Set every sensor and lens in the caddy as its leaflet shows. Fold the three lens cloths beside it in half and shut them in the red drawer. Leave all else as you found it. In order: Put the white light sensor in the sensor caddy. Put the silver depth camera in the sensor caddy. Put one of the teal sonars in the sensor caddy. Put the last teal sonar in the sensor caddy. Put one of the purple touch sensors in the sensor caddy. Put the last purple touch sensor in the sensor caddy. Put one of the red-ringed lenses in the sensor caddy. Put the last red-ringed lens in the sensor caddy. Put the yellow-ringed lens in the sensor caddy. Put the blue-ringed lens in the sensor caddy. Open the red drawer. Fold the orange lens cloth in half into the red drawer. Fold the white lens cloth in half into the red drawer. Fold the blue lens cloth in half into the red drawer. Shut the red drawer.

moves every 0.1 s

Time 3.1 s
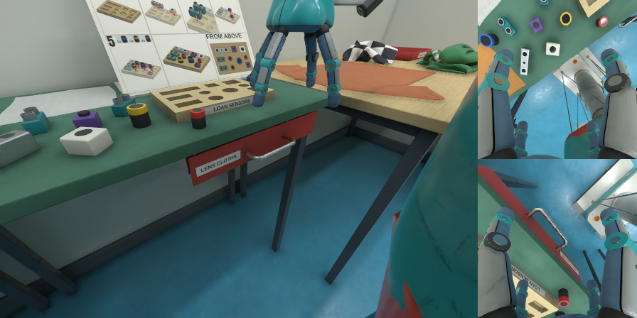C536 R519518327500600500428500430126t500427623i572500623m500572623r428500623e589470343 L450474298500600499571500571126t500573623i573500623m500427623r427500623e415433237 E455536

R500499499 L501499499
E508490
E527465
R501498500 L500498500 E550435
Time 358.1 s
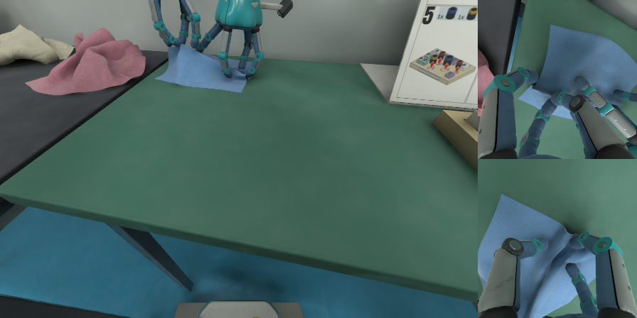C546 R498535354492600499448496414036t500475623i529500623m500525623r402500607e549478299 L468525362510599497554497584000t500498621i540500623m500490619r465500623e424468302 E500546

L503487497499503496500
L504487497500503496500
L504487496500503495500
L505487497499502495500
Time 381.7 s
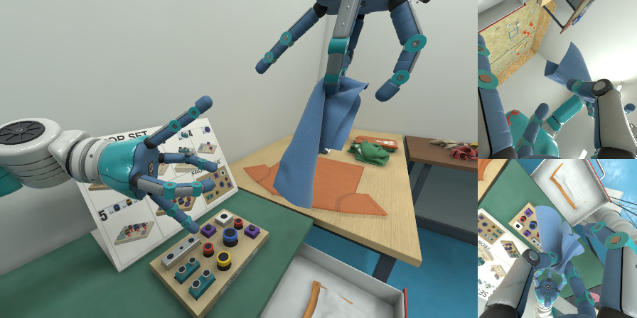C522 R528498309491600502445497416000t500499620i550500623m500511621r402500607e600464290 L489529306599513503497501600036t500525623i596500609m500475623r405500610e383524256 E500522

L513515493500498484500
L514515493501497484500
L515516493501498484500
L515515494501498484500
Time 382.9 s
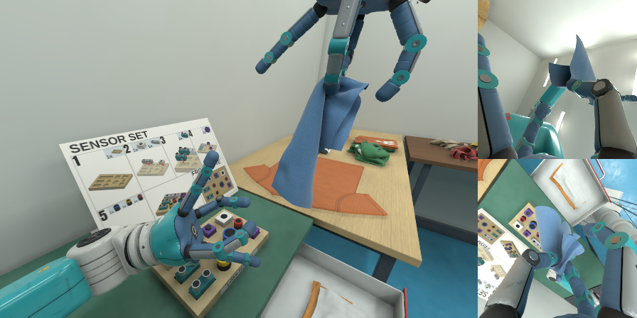C522 R528498309491600502445497416000t500499620i550500623m500511621r402500607e600464290 L501541302595469507493500600036t500525623i596500609m500475623r405500610e412550237 E500522

L498497501500501501500t500508500m500492500
L496495503500503503500t500509500m500491500
L494491504500505505500
L493488505500507507500
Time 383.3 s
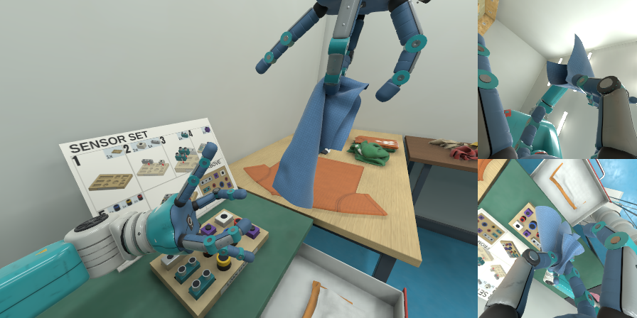C522 R528498309491600502445497416000t500499620i550500623m500511621r402500607e600464290 L499539303597474502498500600053t500533623i596500609m500467623r405500610e409548241 E500522

L495486506500508508500
L497485506500508509500
L499483506501508510500
L501482505501507510500
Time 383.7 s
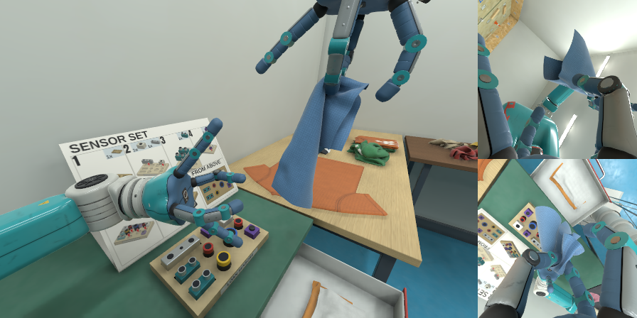C522 R528498309491600502445497416000t500499620i550500623m500511621r402500607e600464290 L498533306599488490510500599054t500534623i596500609m500466623r405500610e402540252 E500522

L505482505501507510500
L508483505501507510500
L511483504502506510500
L513485504502505509500
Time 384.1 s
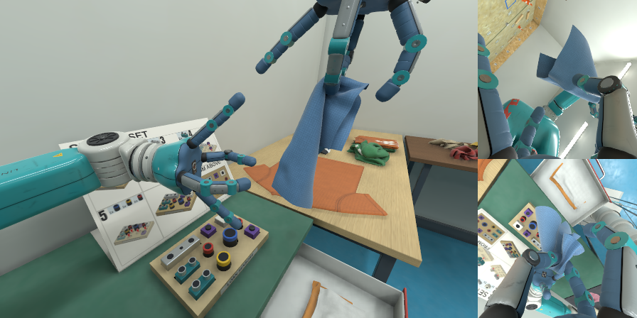C522 R528498309491600502445497416000t500499620i550500623m500511621r402500607e600464290 L501527308598502481519500598054t500534623i596500609m500466623r405500610e400531264 E500522

L512488502502504506500
L509492501501502504500
L504495500
L501497499500500501500
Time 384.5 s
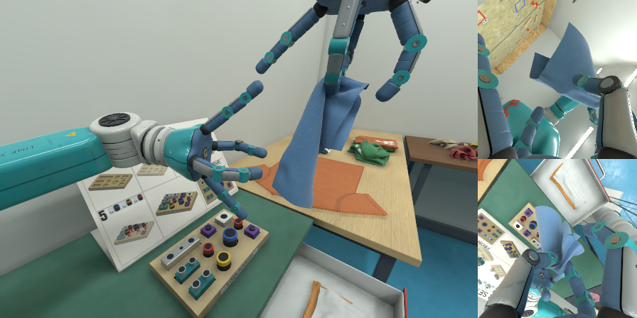C522 R528498309491600502445497416000t500499620i550500623m500511621r402500607e600464290 L505524309597508478522500598054t500534623i596500609m500466623r405500610e402526270 E500522

hold
hold
L502499499500501500500
L503500499500502500500
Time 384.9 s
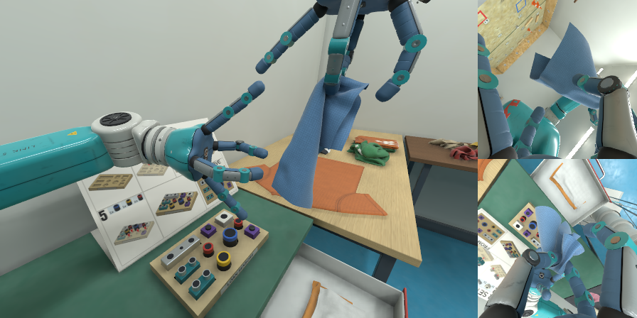C522 R528498309491600502445497416000t500499620i550500623m500511621r402500607e600464290 L505524309597509477523500597054t500534623i596500609m500466623r405500610e402526270 E500522

L506500499501503500500
L508500499501503500500
L509500499500503500500
L509501499500503500500
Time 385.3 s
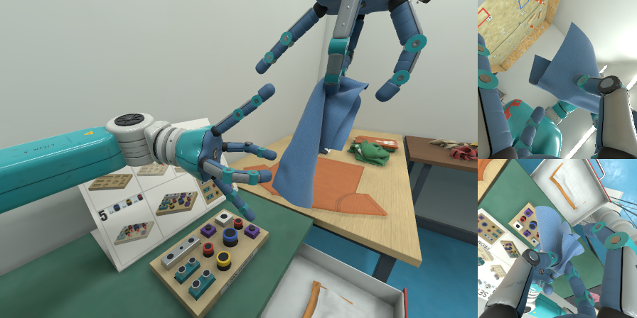C522 R528498309491600502445497416000t500499620i550500623m500511621r402500607e600464290 L509525309596509473527500596054t500534623i596500609m500466623r405500610e406525272 E500522

L510501498500503500500
L510500497500502500500
L509499496500501500500
L508499496500501500500
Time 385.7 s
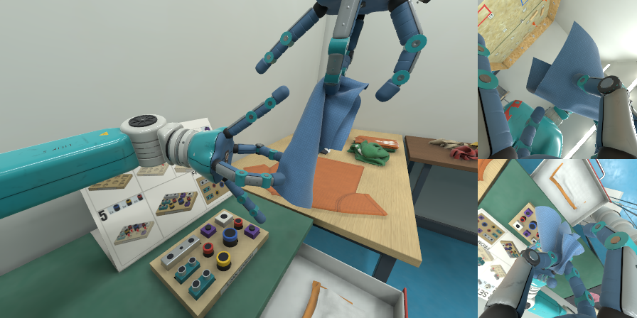C522 R528498309491600502445497416000t500499620i550500623m500511621r402500607e600464290 L512525308595509470530500595054t500534623i596500609m500466623r405500610e410525274 E500522

L506499497
L504499498
L502499498
hold
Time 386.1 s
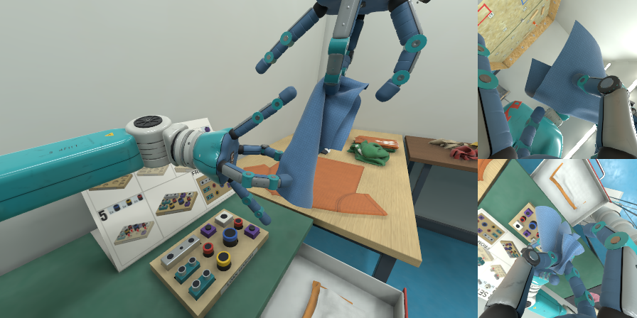C522 R528498309491600502445497416000t500499620i550500623m500511621r402500607e600464290 L514526307595509469531500595054t500534623i596500609m500466623r405500610e411525274 E500522

hold
hold
Lt500490502m500506502
Lt500489502m500507501
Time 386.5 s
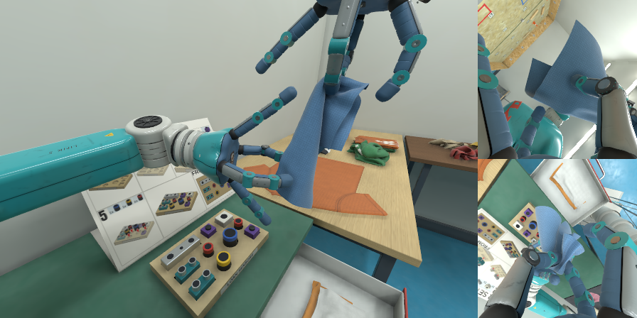C522 R528498309491600502445497416000t500499620i550500623m500511621r402500607e600464290 L514526307595509469531500595047t500529624i596500609m500468624r405500610e411525274 E500522

Lt500487500m500510499
Lt500484497m500511498
Lt500483496m500511498
Lt500484495m500510498
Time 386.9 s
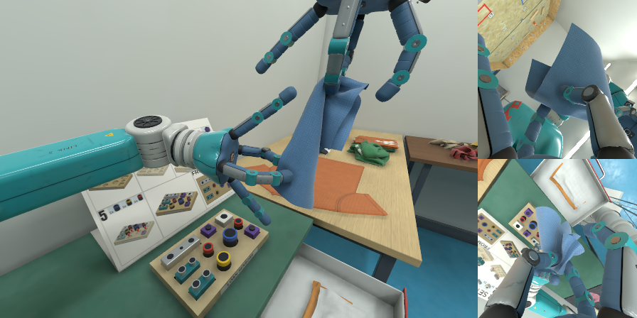C522 R528498309491600502445497416000t500499620i550500623m500511621r402500607e600464290 L514526307595509469531500595020t500512622i596500609m500479623r405500610e411525274 E500522

Lt500484493m500510497
Lt500488494m500510497
Lm500510497
Lm500510497
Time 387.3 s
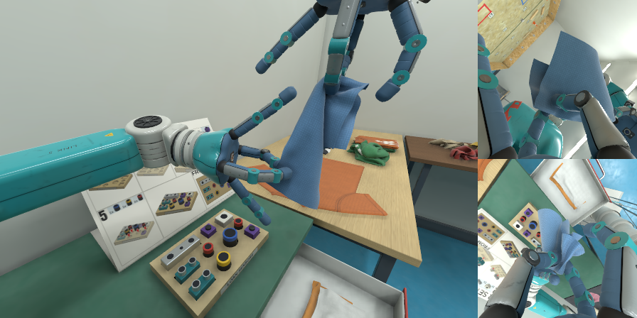C522 R528498309491600502445497416000t500499620i550500623m500511621r402500607e600464290 L514526307595509469531500595000t500499617i596500609m500486622r405500610e411525274 E500522

Lm500511496
Lm500511495
Lm500512494
hold
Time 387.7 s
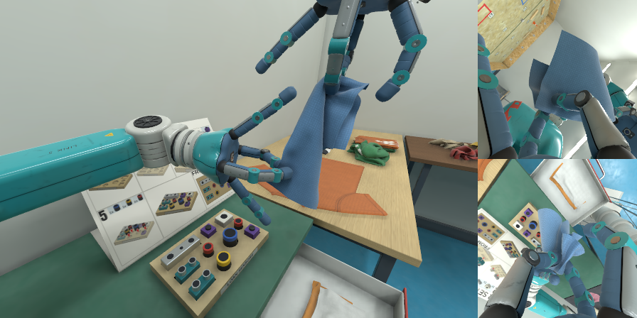C522 R528498309491600502445497416000t500499620i550500623m500511621r402500607e600464290 L514526307595509469531500595000t500499618i596500609m500488622r405500610e411525274 E500522

L500498499501500500500
L499498499501499501500
R501499499500499499500 L497498499502498503500
R501499499500497499500 L496497499503497505500
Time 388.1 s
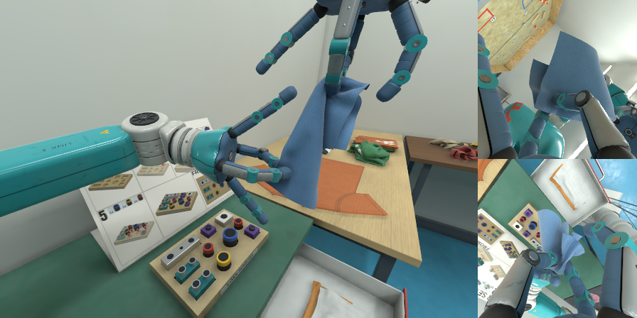C522 R528498309492600502446498416000t500499620i550500623m500511621r402500607e600464290 L513525307595512472529499596000t500499618i596500609m500488622r405500610e410525274 E500522

R501500499500497500500 L496496499504496507500
R502500499500496501500 L495496499504495508500
R502500500500496500500 L494495499504494509500
R502501500500495500500 L494495498504494510500
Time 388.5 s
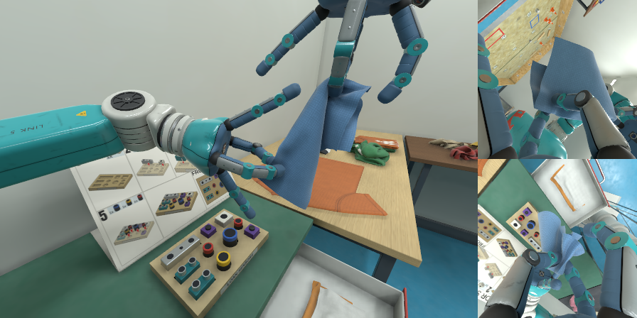C522 R529499309492600502451497413000t500499620i550500623m500511621r402500607e601464290 L511524307595526480521496598000t500499618i596500609m500488622r405500610e403519276 E500522

R502501500501494500500 L494495498505494511500
R503501500501494500500 L495495499504494511500
R504502500500494500500 L496494499504493511500
R504502500500494500500 L496495499504493511500
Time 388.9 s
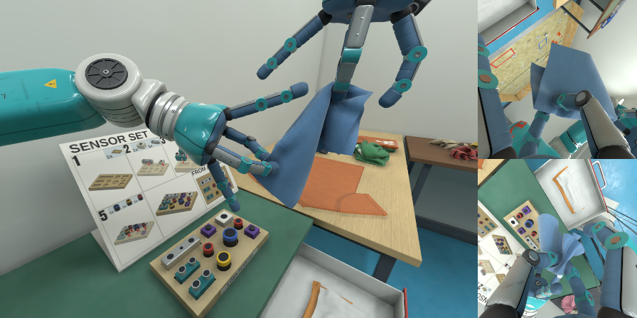C522 R530500310491600501460498408000t500499620i550500623m500511621r402500607e602465289 L509523308590543492512493599000t500499618i596500609m500488622r405500610e397508280 E500522

R503502500500494500500 L496495499503494512500e495475509
R503502500500493500500 L497495499502494512500e498475509
R504502501500493500500 L498494498502494512500
R505502501500492500500 L498494498502494512500
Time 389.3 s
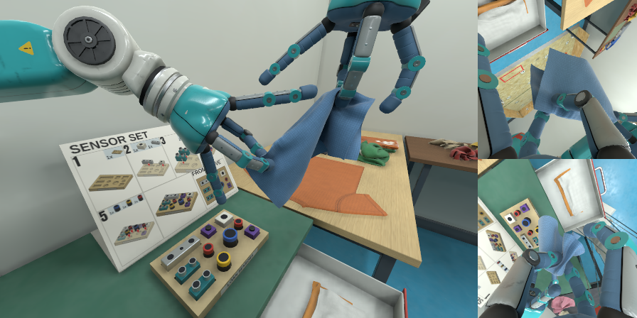C522 R532502310491600500469497405000t500499619i550500623m500511621r402500607e603467289 L507522308581558501505491599000t500499618i596500609m500488622r405500610e395497284 E500522

R505503501500492500500 L498494497502494512500
R505503501500492500500 L499494496502494513500
R505503501500491500500 L500494495501494513500m500512494
R506504502499491500500 L502494493500494513500
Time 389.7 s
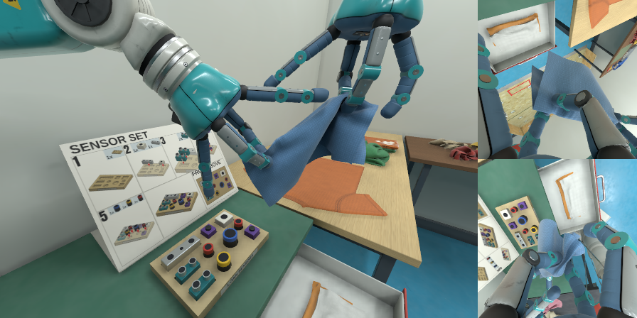C522 R533504311491600499480497402000t500499619i550500623m500511621r402500607e604469288 L507521307570571509498489599000t500499618i596500609m500488622r405500610e399487288 E500522

R506504502499491500500 L503494492499494513500
R506504502499491499500 L503493492499494512500
R506504502500490499500 L504494491498493512500
R506505501500490500500 L506494490497493512500
